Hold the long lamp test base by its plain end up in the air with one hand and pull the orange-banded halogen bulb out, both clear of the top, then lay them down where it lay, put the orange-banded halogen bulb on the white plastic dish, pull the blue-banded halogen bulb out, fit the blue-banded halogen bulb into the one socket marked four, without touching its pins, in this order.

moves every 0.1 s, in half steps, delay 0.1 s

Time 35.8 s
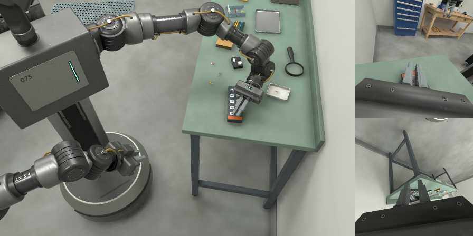C555 R459721368543576548431492572020e372673314 L547739420446542427420500560007e525679493

L500512500
L500512500
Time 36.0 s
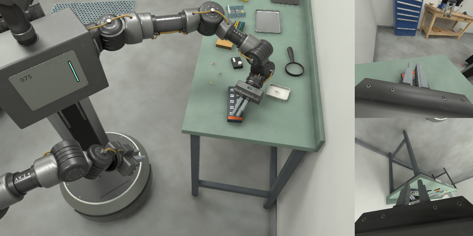C555 R459721369543576548431492572020e372673314 L547740420446542427420500560007e525679493

hold
hold
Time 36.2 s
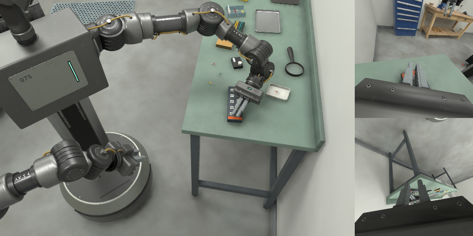C555 R459721368543576548431492572020e372673314 L547740420446542427420500560007e525680493

hold
L500510500
L500514500e498502504
